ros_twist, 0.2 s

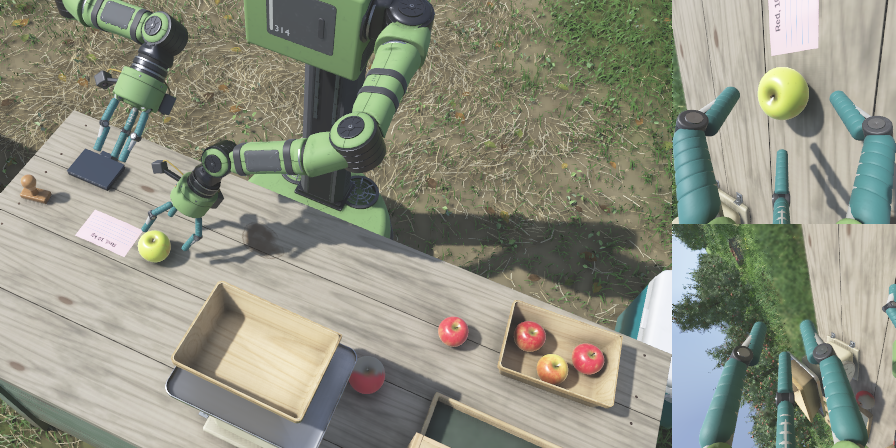R 568 -162 338, 86 -3 -51, -49 -29 -82, 40. L 552 -106 75, 46 -40 -79, -86 -40 -30, 94. Camera 1114 449 1318, -50 -16 -85, -40 91 6

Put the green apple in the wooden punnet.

right_twist: {linear: {x: 0.000, y: 0.000, z: 0.000}, angular: {x: 0.00, y: 0.00, z: 0.00}}
right_gripper: {position: 0.040}
left_twist: {linear: {x: 0.056, y: -0.046, z: -0.092}, angular: {x: 0.01, y: -0.01, z: 0.00}}
left_gripper: {position: 0.094}
